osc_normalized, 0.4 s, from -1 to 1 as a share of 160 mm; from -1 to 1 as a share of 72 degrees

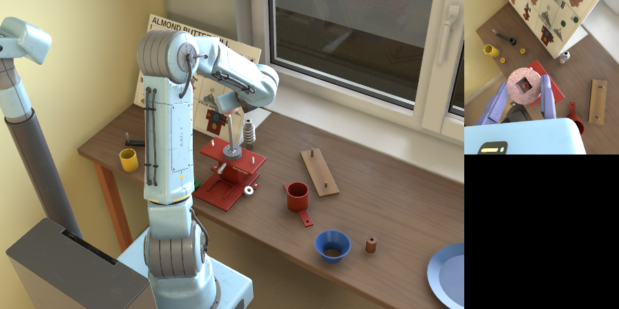R 537 174 286, 32 63 -71, 89 -45 1, 52. Camera -475 -620 1295, 56 46 -68, 58 -81 -7

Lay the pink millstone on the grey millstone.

[0.000, 0.008, -0.129, 0.000, 0.000, 0.000, -0.19]
